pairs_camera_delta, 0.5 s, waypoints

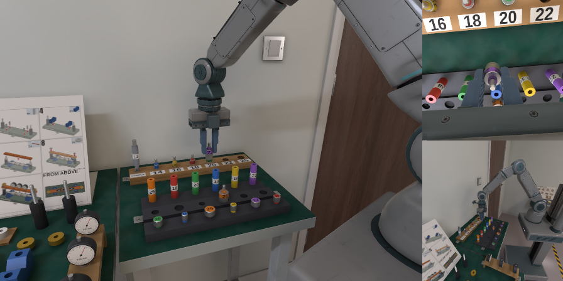R -6 25 746, -1 94 34, 95 -10 30, 21. Base. Camera 392, 1 -94 -35

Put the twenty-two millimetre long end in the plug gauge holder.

position x=+48 y=-7 z=+105 rotation rx=-0.6 ry=-0.2 rz=+0.0 grip=-21 | base forward=+0 left=+0 turn_left=+0.0
